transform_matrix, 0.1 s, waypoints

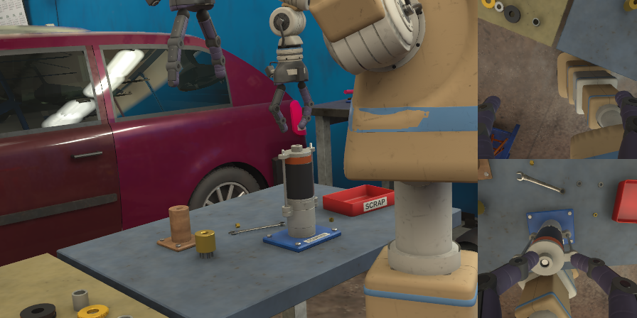R 329 -242 271, 0 0 -100, -52 -86 0, 35, tips 0 -29 146, 0 23 146. L 301 240 426, 0 0 -100, 0 -100 0, 126, tips 0 75 146, 0 -74 147. Base. Camera -158 1050 470, 43 -88 -19, -90 -43 -7
right matrix: 0.856 -0.517 -0.003 0.329 -0.517 -0.856 -0.001 -0.242 -0.002 0.002 -1.000 0.271; gripper: 0.035; thumb: 0.000 -0.029 0.146; index: 0.000 0.023 0.146
left matrix: 1.000 0.000 -0.001 0.301 0.000 -1.000 0.002 0.240 -0.001 -0.002 -1.000 0.426; gripper: 0.126; thumb: 0.000 0.075 0.146; index: 0.000 -0.074 0.147
base: 0.000 0.000 0.000

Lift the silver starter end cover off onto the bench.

right matrix: 0.892 -0.452 0.000 0.316 -0.452 -0.892 0.001 -0.215 -0.001 -0.001 -1.000 0.261; gripper: 0.033; thumb: 0.000 -0.026 0.145; index: 0.000 0.025 0.147
left matrix: 1.000 0.000 0.000 0.301 0.000 -1.000 0.001 0.239 0.000 -0.001 -1.000 0.426
